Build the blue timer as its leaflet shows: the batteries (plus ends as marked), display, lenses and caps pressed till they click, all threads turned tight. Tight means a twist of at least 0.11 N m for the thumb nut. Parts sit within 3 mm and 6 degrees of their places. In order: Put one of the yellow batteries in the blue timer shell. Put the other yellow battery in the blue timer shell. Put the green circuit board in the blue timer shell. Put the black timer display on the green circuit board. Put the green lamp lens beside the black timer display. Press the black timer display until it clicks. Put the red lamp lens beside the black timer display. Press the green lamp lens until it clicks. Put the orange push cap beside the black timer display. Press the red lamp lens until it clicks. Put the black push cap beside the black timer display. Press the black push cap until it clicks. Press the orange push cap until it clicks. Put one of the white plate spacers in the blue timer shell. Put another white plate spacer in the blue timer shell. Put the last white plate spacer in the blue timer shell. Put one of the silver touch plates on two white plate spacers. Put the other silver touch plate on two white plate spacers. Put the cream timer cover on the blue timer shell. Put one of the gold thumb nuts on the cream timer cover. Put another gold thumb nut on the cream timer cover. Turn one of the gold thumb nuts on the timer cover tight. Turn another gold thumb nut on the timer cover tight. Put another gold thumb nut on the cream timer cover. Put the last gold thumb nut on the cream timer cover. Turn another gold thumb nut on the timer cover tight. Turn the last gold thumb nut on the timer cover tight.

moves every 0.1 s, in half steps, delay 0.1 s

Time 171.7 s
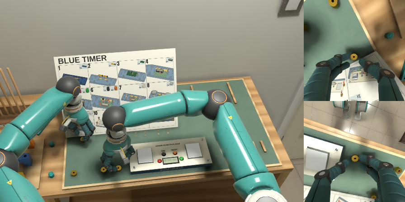C548 R477734387498600499412498452021t500480646i512518647m488518647e551678404 L440731416501600499410501545020t500519645i512482647m488482646e409675348

R500524500
R500522500
R500518500
R500510500
hold
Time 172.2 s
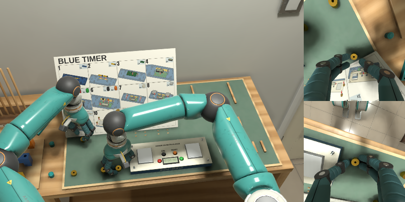C548 R477740387498600499412498452021t500480646i512518647m488518647e551681404 L440731416501600499410501545020t500519645i512482647m488482646e409675348

hold
R500500500t500506500i500495500m500495500
R500496500
Ri500495500
Rt500506500i500495500m500495500
Rt500501500i500495500m500499500
